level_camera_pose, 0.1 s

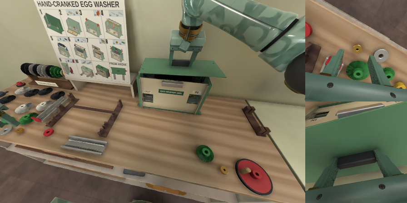R 122 193 435, 3 95 33, -99 0 11, 75. L -635 385 245, 0 100 0, -100 0 -8, 52. Base. Head 11 45. Camera 455, 0 71 71, 100 0 0
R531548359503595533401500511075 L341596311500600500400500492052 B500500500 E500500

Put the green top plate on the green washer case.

R526550363506594534401500517064
